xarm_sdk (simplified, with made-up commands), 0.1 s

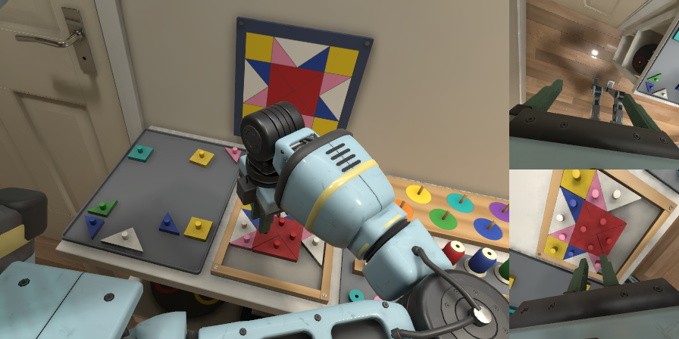R 418 -368 68, 0 1 -100, -84 -55 -1, 23. L 421 223 241, 0 0 -100, 0 -100 0, 110. Camera 29 -382 579, 71 6 -70, 14 -99 6
right.set_servo_cartesian([418.1, -368.3, 68.2, -179.7, 0.3, -56.8])
right.set_gripper_position(180)
left.set_servo_cartesian([421.4, 222.8, 241.1, -180.0, 0.0, 0.1])
left.set_gripper_position(850)

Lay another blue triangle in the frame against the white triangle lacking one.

right.set_servo_cartesian([417.8, -316.3, 72.8, -179.6, 0.5, -55.0])
left.set_servo_cartesian([421.4, 222.7, 241.1, -180.0, 0.0, 0.0])
